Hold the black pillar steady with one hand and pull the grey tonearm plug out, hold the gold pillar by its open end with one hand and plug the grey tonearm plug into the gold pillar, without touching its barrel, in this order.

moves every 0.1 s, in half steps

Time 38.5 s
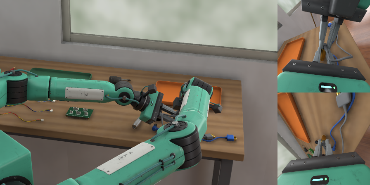C529 R538720598481580557494557418013e526664476 L540724601589547502474553419019e399688586

R498496499 L498498499
R498496496 L498498499500500500510
L497498498500500500504
hold
hold
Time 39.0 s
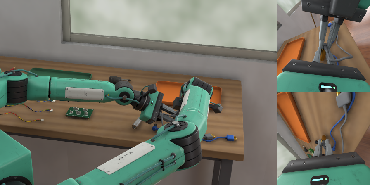C529 R538720598481580557494557418013e526664476 L540723601588547501474552419019e399688586

hold
hold
R498496496501498498500
R498496496507484488500
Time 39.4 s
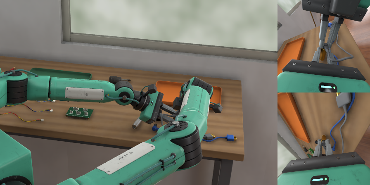C529 R538720598481580557494558418013e526664476 L540724601588547502474552419023e399688586

R500494497510468475500
R500496497512456467500
R498498496515446459500
R497498498517440456500
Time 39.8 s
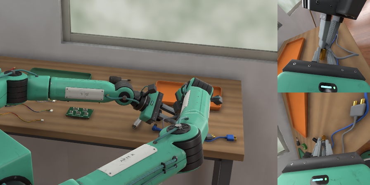C529 R538720598481578559534562429013e527666474 L540724601588547502474552419023e399688586

R498498499518438451500
R497498498518436451500
R498498496518436451500
R500496497519438454500
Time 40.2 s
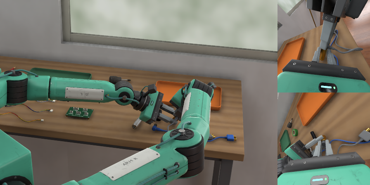C529 R538720598480577560576551460013e528668473 L540724601588547502474552419023e399688586

R498498496517442456500
R498498496515452462500
R498496499512462469500
R498496499506478482500
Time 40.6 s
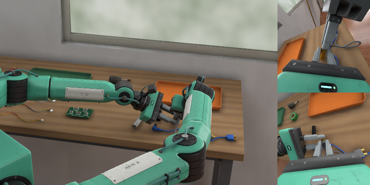C529 R538720598479576562597524504013e529671472 L540724601588547502474553419023e399688586

R497498498502492494500 L500498497500500500477
hold
L498498496
hold
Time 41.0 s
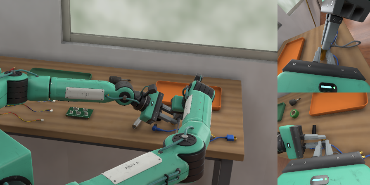C529 R538720598478576562597522508013e529671473 L540724601588547501474552419019e399688586

R498498496500500500512
hold
hold
R498496499
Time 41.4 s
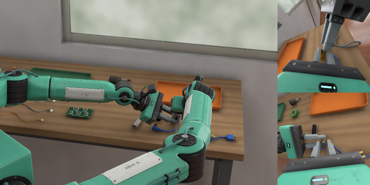C529 R538720598478576562597522508025e529671473 L540724601588547501474552419019e399688586

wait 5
L498496496
hold
hold
hold
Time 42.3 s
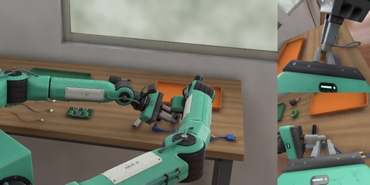C529 R538720598478576562597522508025e528671473 L540724601588547501474552419019e399688586

R500490490
R504478481 L500496497
R513462465e523476472 L500490497
R520450448 L498482496
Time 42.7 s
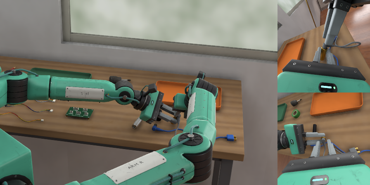C529 R540714593479576562597521507025e532668468 L540723601588547501474552419019e399687586

R529444430 L497470498498496499500
R536446420500500500535 L496464499496492499500
R540446415 L489462505489486502500
R540450415 L484468508483478503500
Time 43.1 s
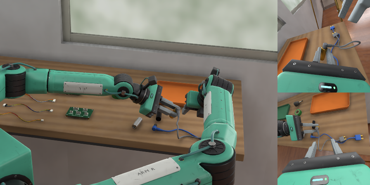C529 R548703576479576562597521507060e541661452 L539716602588548506480547414019e398683588

R534458426 L481476513477468501500
R525466442 L475484517473462503500
R514478463 L473490520470460503500
R506488482 L474490518469460502500
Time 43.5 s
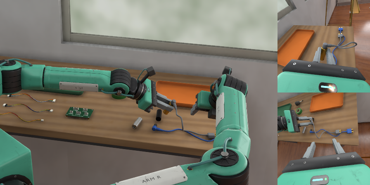C529 R554697566479576562597521507060e546658440 L534713606583552519505528404019e395680589

R503494492 L474490518469460502500
L474490518470458503500
L474492516470458503500
L474492516469458502500
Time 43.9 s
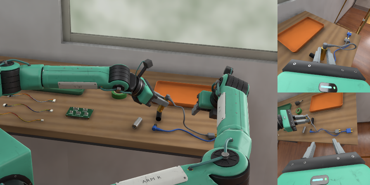C529 R554697565479576562597521507060e546658439 L528711610575559531535506406019e394681590

L473494517468458504500e511490498
Re497500508 L471494519468458504500e514490498
R497498498 L470496518468456504500e514498495
L468498516466454502500e516498495
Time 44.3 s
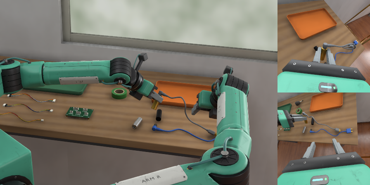C529 R554697565479576562597521508060e546657439 L522711614562569537563485424019e395680589

L469502515465454504500
L469502515465454504500
L469500515468454504500
L469500515466454502500
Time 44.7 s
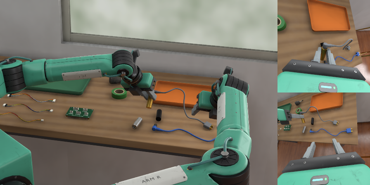C529 R554697565479576562597521507060e546657439 L516712617547580536585470456019e397679589

L469504515465454504500
R498498499 L468508514465454504500
L469510512468454504500
L469512512466454502500
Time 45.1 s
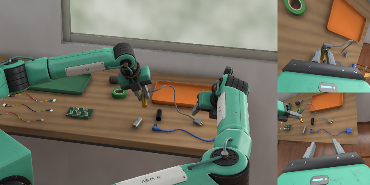C529 R554697565479576562597521507060e546657439 L510714620534590528594466497019e400679588

L472514512465454504500
L472516512466454505500
L470516510468454504500
L470516510466456502500
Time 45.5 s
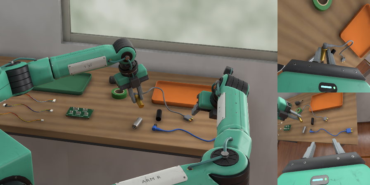C529 R554697565479576562597521507060e546657439 L504718623525596515590472533019e403680586

L473518510468458504500
L474522508470462503500
L481528506479470502500
L485534504487480501500
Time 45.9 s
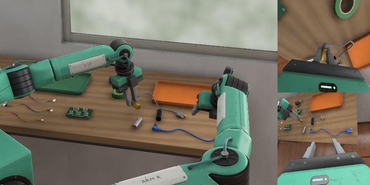C529 R554697565479576562597521507060e546657439 L499724625521598499576484563019e404682585

L493534500493490500500
L496532499
L500524497
L498514499
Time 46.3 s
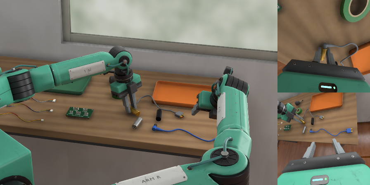C529 R554697565479576562597521507060e546657439 L499731625521598498574486566019e404685585

hold
L497500498500500500510
L497498498500500500505
hold
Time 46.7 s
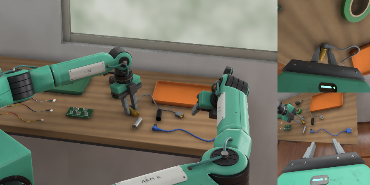C529 R554697565479576562597521507060e546657439 L499732625521598498574486566024e403686585

hold
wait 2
L498490499500500500508
L498480499
L498464499
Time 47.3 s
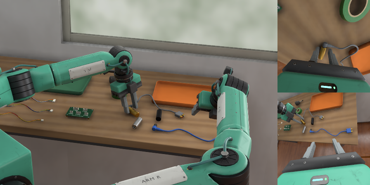C529 R554697565479576562597521507060e546657439 L499730625521598498574486566032e404685585

L497448498
L496432499
L492422504
L491420509
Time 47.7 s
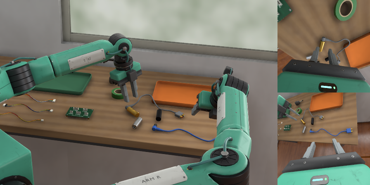C529 R554697565479576562597521507060e546657439 L498716626521598498574486566032e404678586

L490428510
L491446506
L492466504
L494482501
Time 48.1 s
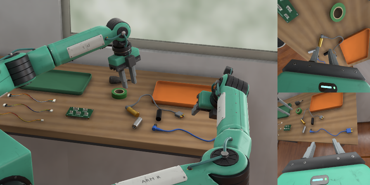C529 R554697565479576562597521507060e546657439 L497705628521598497574486566032e404671586

hold
hold
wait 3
L497500500
hold
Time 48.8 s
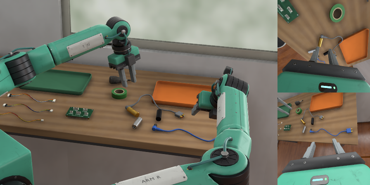C529 R554697565479576562597521507060e546657439 L496704628521598497574486566032e405671586

hold
hold
hold
hold
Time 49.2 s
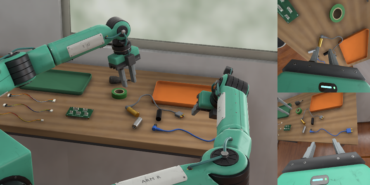C529 R554697565479576562597521507060e546657439 L496704628521598497574486566032e405671586

hold
hold
hold
hold
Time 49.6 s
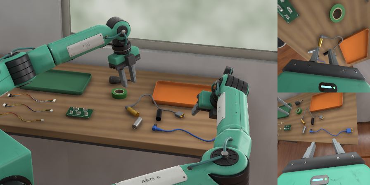C529 R554697565479576562597521507060e546657439 L496704628521598497574486566032e405671586

done
